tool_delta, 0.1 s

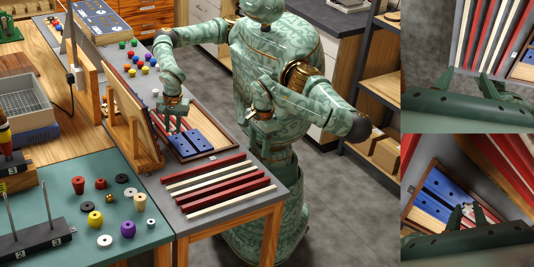R -65 1029 1498, 1 100 1, -99 0 13, 27. L 213 939 1276, 1 100 0, -47 0 88, 60. Base. Camera 1101, 2 57 82, 100 -3 0

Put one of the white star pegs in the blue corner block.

R537464500500501500473 B500500500
